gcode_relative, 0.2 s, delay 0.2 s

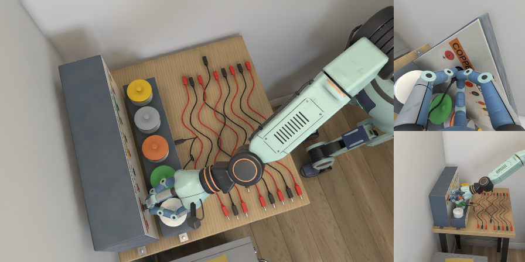R 763 250 196, 89 7 -45, 29 -85 45, 1, tips 0 -12 145, 1 1 140, -8 8 145. Camera 668 385 1026, -6 -33 -94, -97 22 -2

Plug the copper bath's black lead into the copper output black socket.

G91 G1 X-20.6 Y-0.9 Z6.6 A-0.4 B0.3 C-0.6 S7.3
M100 (thumb) 0.0 -3.0 0.2
M100 (index) 4.6 2.1 0.3
M100 (middle) -4.3 1.6 0.3
